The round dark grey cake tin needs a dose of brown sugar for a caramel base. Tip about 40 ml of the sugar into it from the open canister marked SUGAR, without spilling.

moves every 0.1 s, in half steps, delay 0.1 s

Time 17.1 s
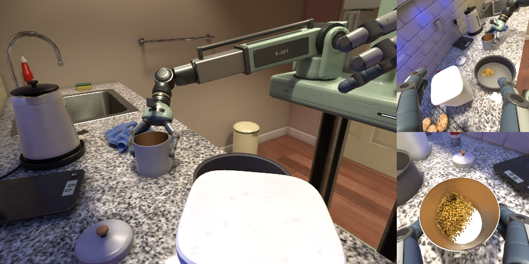C524 R470577400490564424401500513088t500444645i512548647m488549647e500533452 L550511325419555518546542578126t500575645i512426647m488426647e612484334

Rt500515501i500490500m500490500
Rt500503502i500504501m500503501
Rt500496501i500511500m500511500
Rt500495500i500512499m500511499
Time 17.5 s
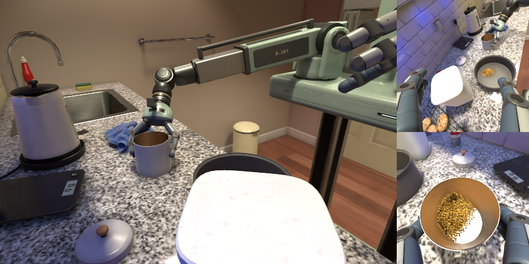C524 R470577400490564424401499513091t500443646i512551647m488551647e500533452 L550511325419555518546542578126t500575645i512426647m488426647e612484334

Rt500495499
Rt500498499i500503499m500503499
hold
hold
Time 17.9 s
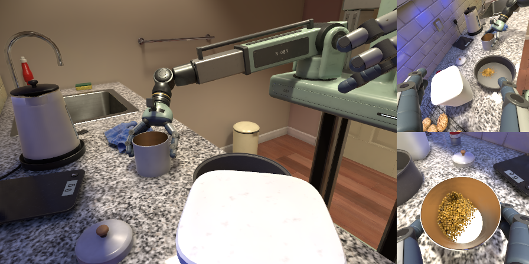C524 R470577400490565424401500513104t500439645i512560646m488560646e500533452 L550511325419555518546542578126t500575645i512426647m488426647e612484334

hold
R501498502t500493500i500506500m500506500
R502492509t500488501i500514500m500514500
R503482518
R505464535t500493500i500507500m500507500
R507448548502500499500
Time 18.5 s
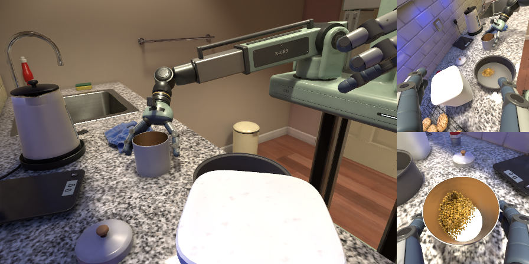C524 R470576401490565424401500513126t500428646i512572646m488573646e501532453 L550511325419555518546542578126t500575645i512426647m488426647e612484334

R507434556511500499500
R509426558519500497500
R508420554528500495500
R508418554533500495500
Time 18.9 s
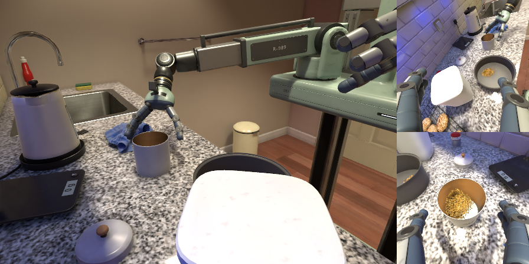C524 R472566410490568428401500513126t500425645i512574646m488574646e502522458 L550511325419555518546542578126t500575645i512426647m488426647e612484334

R506418552530500496500
R506424545524500496500
R505442535515500498500
R502462521
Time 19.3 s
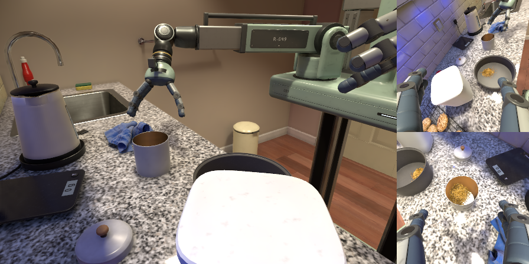C524 R473553419492580441401500513126t500425645i512574646m488574646e502505459 L550511325419555519546542578126t500575645i512426647m488426647e612484334

hold
hold
hold
hold
